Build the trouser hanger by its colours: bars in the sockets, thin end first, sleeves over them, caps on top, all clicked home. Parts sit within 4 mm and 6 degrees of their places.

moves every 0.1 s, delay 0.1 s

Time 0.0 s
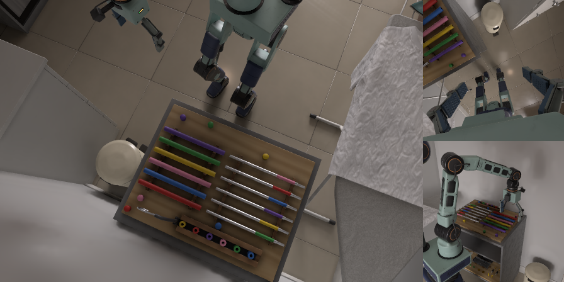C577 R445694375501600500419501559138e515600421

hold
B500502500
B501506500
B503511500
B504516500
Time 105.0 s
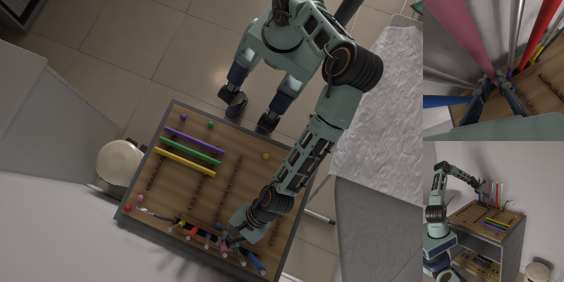C577 R508740221456576453427500569018e573641320

hold
R500500500
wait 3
R500500500500500500510
hold
hold
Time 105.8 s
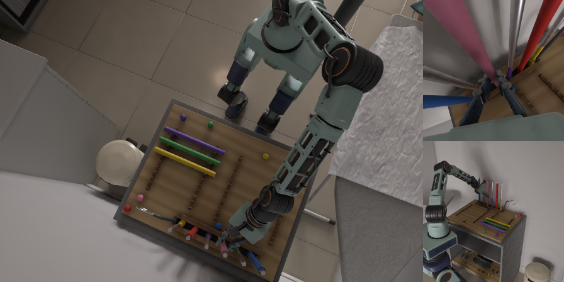C577 R508740221456576453427500569020e573641320

hold
R501500501
R505502505
R510503511501501499500
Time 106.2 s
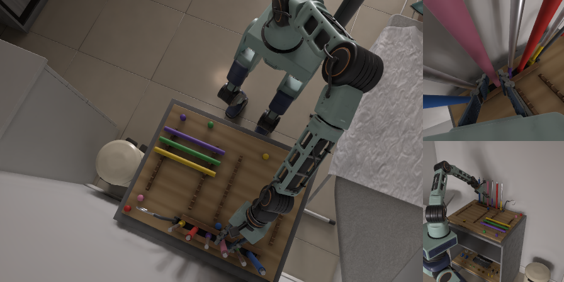C577 R509740221456576453427500569028e573641321

R516501518501502496500
R515501523502504492500
R507502525504509485500
R496503526505514477500
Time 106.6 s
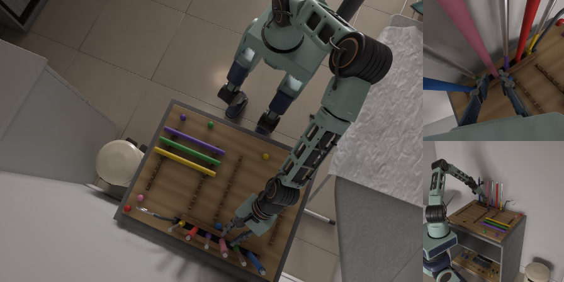C577 R514741228459580455429504571028e575636324

R487503530506516473500
R480503536506516471500
R475504543506516471500
R471505547506517471500
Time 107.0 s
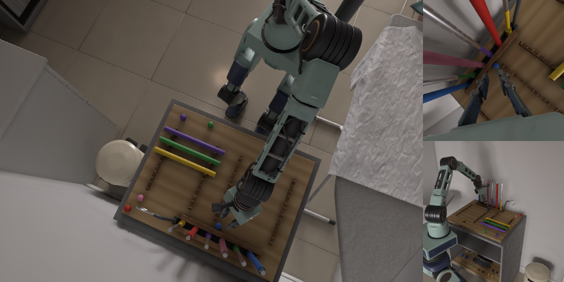C577 R511743242483594469451519585028e553629329

R470506548506517471500
R467508550506517470500
R467509549505516470500
R469509546505516471500
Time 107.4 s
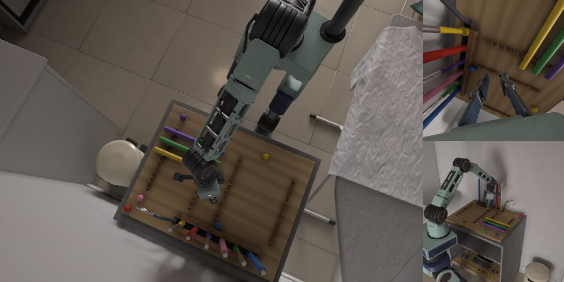C577 R498745262517596478485525596028e528629336

R472510542506516471500
R475512537506516471500
R480513529506516472500
R486512521505516474500
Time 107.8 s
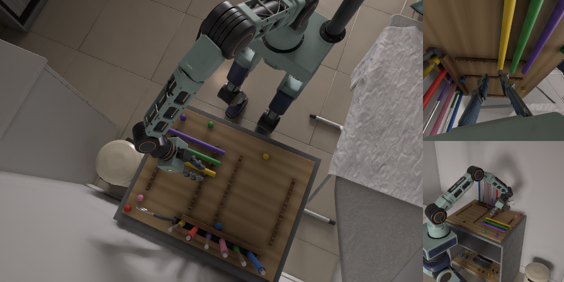C577 R486749280551582476518517597028e505641342

R492510512504512480500
R496507505503508487500
R499503501502504493500
hold
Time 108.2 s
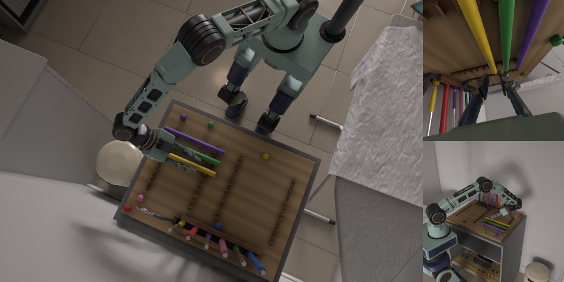C577 R481753286570565470539501592028e492656346

hold
hold
hold
R500510501
